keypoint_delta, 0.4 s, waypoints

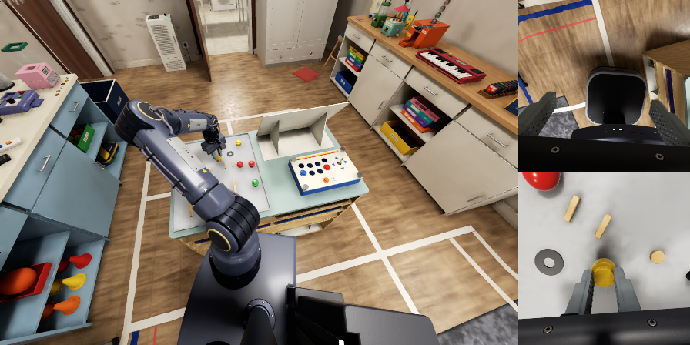R -214 713 574, 0 100 0, -67 0 -74, 23. L -465 378 -148, 0 100 0, 12 0 99, 110. Base. Head -83 57. Camera 755, 0 83 55, 100 0 0

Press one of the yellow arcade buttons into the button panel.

R506479498484499483516499517 L500500500500500500500500500 B501500500 E501500
